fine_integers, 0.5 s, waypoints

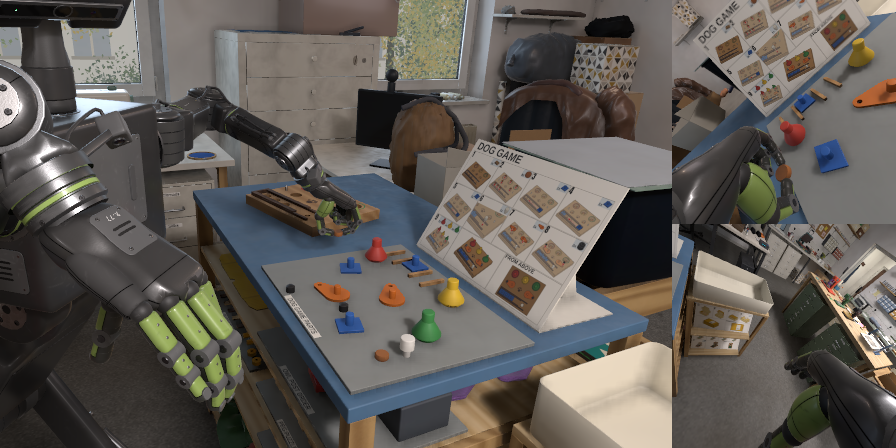R 375 -317 258, 0 0 -100, 100 0 0, 96, tips 15 -12 123, 21 106 124, 4 106 125, -13 107 122, -28 104 102. L 334 453 63, 0 0 -100, -84 -54 0, 8, tips 18 -30 107, 18 -62 108, 7 -43 68, -10 -41 61, -21 -40 55. Base. Camera 594 -638 526, -22 91 -36, 97 25 4
37529,-31681,25805,-22211,-22199,-5,9600,1494,-1203,12306,2111,10564,12424,395,10632,12533,-1254,10668,12163,-2815,10435,10223,33364,45317,6281,27544,-15009,6,832,1793,-2962,10665,1844,-6240,10819,656,-4349,6839,-990,-4089,6093,-2117,-4044,5473,0,0,0

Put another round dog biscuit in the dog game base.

37462,-31665,25827,-22211,-22201,8,9600,1492,-1200,12307,2112,10562,12425,393,10631,12533,-1256,10666,12164,-2816,10434,10224,21387,60603,6322,28825,-12466,39,618,1797,-3068,10608,1874,-6015,10739,652,-4346,6885,-1003,-4106,6090,-2075,-4043,5450,-1,5,-1
